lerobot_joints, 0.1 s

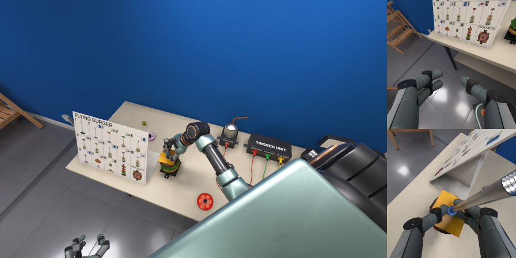R joints 3 0 99 31 -80 14, 510 -122 1023, 34 50 -80, 93 -29 22, 10, tips 0 -15 146, 12 12 145, -12 14 147. L joints -51 2 135 0 -37 69, 321 240 1046, 73 0 -69, -26 -93 -27, 32, tips 0 25 146, 12 -24 147, -12 -24 147. Torso joints 945. Base. Head -30 52. Camera 117 -37 1700, 53 -31 -79, -50 -87 0
{"right_j1.pos": 2.6, "right_j2.pos": 0.2, "right_j3.pos": 99.2, "right_j4.pos": 30.5, "right_j5.pos": -80.2, "right_j6.pos": 13.8, "right_grip.pos": 8, "right_thumb_x.pos": 0.0, "right_thumb_y.pos": -14.7, "right_thumb_z.pos": 145.7, "right_index_x.pos": 11.5, "right_index_y.pos": 12.0, "right_index_z.pos": 145.5, "right_middle_x.pos": -11.5, "right_middle_y.pos": 13.6, "right_middle_z.pos": 147.0, "left_j1.pos": -51.2, "left_j2.pos": 1.6, "left_j3.pos": 135.1, "left_j4.pos": 0.1, "left_j5.pos": -37.1, "left_j6.pos": 69.5, "left_grip.pos": 25, "left_thumb_x.pos": 0.0, "left_thumb_y.pos": 24.8, "left_thumb_z.pos": 145.7, "left_index_x.pos": 11.5, "left_index_y.pos": -24.1, "left_index_z.pos": 146.5, "left_middle_x.pos": -11.5, "left_middle_y.pos": -24.1, "left_middle_z.pos": 146.5, "t1.pos": 945.0, "forward.pos": 0.0, "left.pos": 0.0, "turn_left.pos": 0.0, "pan.pos": -30.0, "tilt.pos": 52.0}

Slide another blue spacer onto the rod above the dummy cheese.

{"right_j1.pos": 2.6, "right_j2.pos": 0.3, "right_j3.pos": 99.2, "right_j4.pos": 30.5, "right_j5.pos": -80.2, "right_j6.pos": 13.8, "right_grip.pos": 0, "right_thumb_x.pos": 0.0, "right_thumb_y.pos": -12.7, "right_thumb_z.pos": 145.2, "right_index_x.pos": 11.5, "right_index_y.pos": 11.9, "right_index_z.pos": 145.6, "right_middle_x.pos": -11.5, "right_middle_y.pos": 10.1, "right_middle_z.pos": 146.0, "left_j1.pos": -51.2, "left_j2.pos": 1.6, "left_j3.pos": 135.2, "left_j4.pos": 0.1, "left_j5.pos": -37.1, "left_j6.pos": 69.5, "left_grip.pos": 25, "left_thumb_x.pos": 0.0, "left_thumb_y.pos": 24.9, "left_thumb_z.pos": 145.7, "left_index_x.pos": 11.5, "left_index_y.pos": -24.6, "left_index_z.pos": 146.5, "left_middle_x.pos": -11.5, "left_middle_y.pos": -24.6, "left_middle_z.pos": 146.5, "t1.pos": 945.0, "forward.pos": 0.1, "left.pos": 0.0, "turn_left.pos": 0.0, "pan.pos": -30.0, "tilt.pos": 52.0}
